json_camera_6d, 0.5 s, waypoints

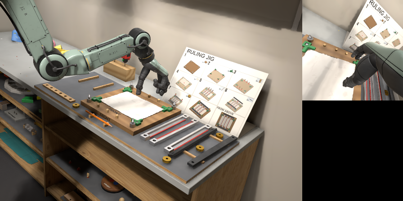R -5 -41 1355, -21 91 36, 82 -3 58, 93, tips 19 -1 149, 31 110 150, 8 113 150, -13 49 80. Base. Camera 1406, 12 -90 -42
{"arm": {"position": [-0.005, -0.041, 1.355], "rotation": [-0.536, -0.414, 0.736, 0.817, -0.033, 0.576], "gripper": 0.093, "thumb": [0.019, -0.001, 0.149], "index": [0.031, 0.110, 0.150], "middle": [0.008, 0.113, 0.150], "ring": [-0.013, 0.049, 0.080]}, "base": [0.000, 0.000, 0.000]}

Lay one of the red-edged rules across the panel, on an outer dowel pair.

{"arm": {"position": [0.027, -0.004, 1.308], "rotation": [0.018, -0.417, 0.909, 0.995, 0.093, 0.023], "gripper": 0.055, "thumb": [0.019, 0.019, 0.149], "index": [0.031, 0.089, 0.150], "middle": [0.008, 0.093, 0.150], "ring": [-0.013, 0.049, 0.080]}, "base": [0.000, 0.000, 0.000]}
